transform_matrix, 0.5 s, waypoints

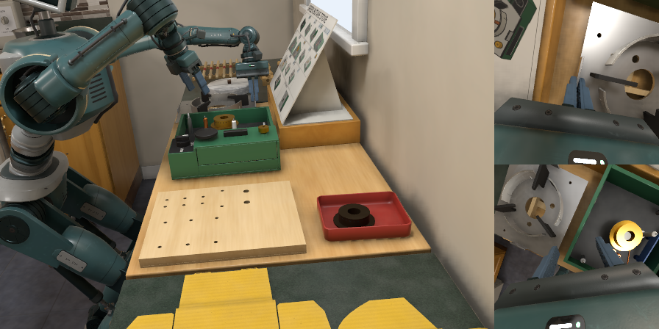R 383 99 143, 33 19 -92, 55 -84 3, 70. L 569 277 40, -3 -34 -94, -100 7 1, 3. Base. Camera 407 -1280 506, 7 91 -41, 99 -11 -8
right matrix: 0.768 0.546 0.335 0.383 0.512 -0.838 0.190 0.099 0.384 0.026 -0.923 0.143; gripper: 0.070
left matrix: -0.067 -0.997 -0.030 0.569 -0.938 0.073 -0.340 0.277 0.341 0.006 -0.940 0.040; gripper: 0.003
base: 0.000 0.000 0.000

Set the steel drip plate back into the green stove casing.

right matrix: 0.214 0.973 0.084 0.322 0.914 -0.230 0.335 0.200 0.346 0.005 -0.938 0.138
left matrix: -0.067 -0.997 -0.031 0.568 -0.937 0.074 -0.340 0.277 0.342 0.006 -0.940 0.038; gripper: 0.000
